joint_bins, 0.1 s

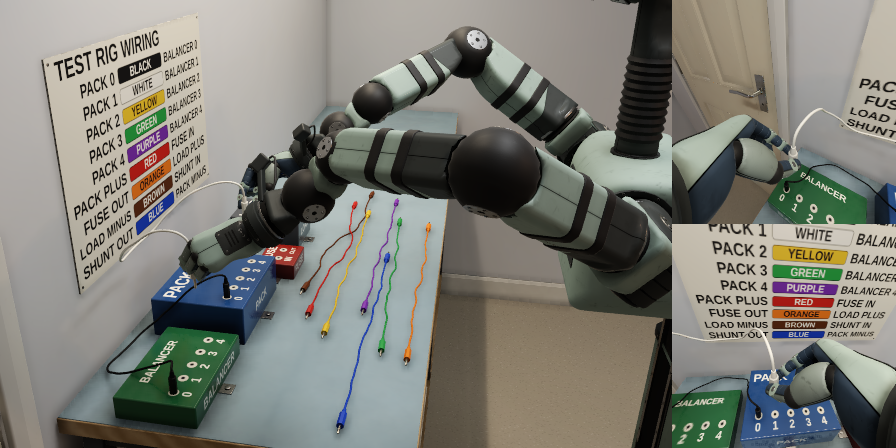R joints 129 9 49 84 33 8 35, 662 10 240, 33 62 -71, 88 -47 1, 2, tips 13 28 105, 13 49 106, 5 38 55, -8 35 49. L joints 132 36 49 94 50 19 34, 663 242 241, 58 -42 -70, -58 -82 1, 1, tips 12 -30 104, 13 -50 105, 6 -37 55, -8 -35 49. Torso joints 686. Base. Camera 306 1051 678, 17 -90 -40, -98 -19 1

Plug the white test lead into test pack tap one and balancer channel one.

118 135 123 117 104 117 104 0 128 128 128 128 128 128 128 128 128 128 128 128 117 111 129 115 142 135 153 0 128 128 128 128 128 128 128 128 128 128 128 128 128 128 128 128
